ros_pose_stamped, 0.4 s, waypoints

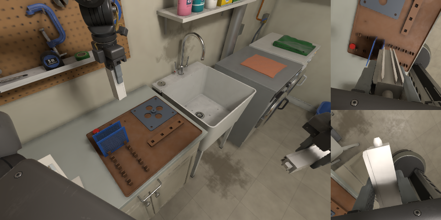R 470 -241 1199, 0 0 -100, -74 -67 0, 35. L 475 391 1277, -1 0 -100, -28 -96 0, 36. Base. Head 25 46. Camera 124 33 1592, 63 29 -72, 42 -91 0
right_pose: {position: {x: 0.4701, y: -0.2409, z: 1.1995}, orientation: {x: -0.913, y: 0.408, z: 0.001, w: 0.001}}
right_gripper: {position: 0.0355}
left_pose: {position: {x: 0.4751, y: 0.3907, z: 1.2768}, orientation: {x: 0.990, y: -0.141, z: -0.003, w: 0.001}}
left_gripper: {position: 0.0356}
base: {forward: 0.0000, left: 0.0000, turn_left: 0.000}
head: {pan: 0.430, tilt: 0.801}

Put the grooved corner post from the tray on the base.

right_pose: {position: {x: 0.4698, y: -0.2402, z: 1.2000}, orientation: {x: -0.913, y: 0.408, z: 0.000, w: 0.001}}
right_gripper: {position: 0.0235}
left_pose: {position: {x: 0.4750, y: 0.3911, z: 1.2768}, orientation: {x: 0.990, y: -0.143, z: -0.003, w: 0.001}}
left_gripper: {position: 0.0243}
base: {forward: 0.0000, left: 0.0000, turn_left: 0.012}
head: {pan: 0.429, tilt: 0.803}
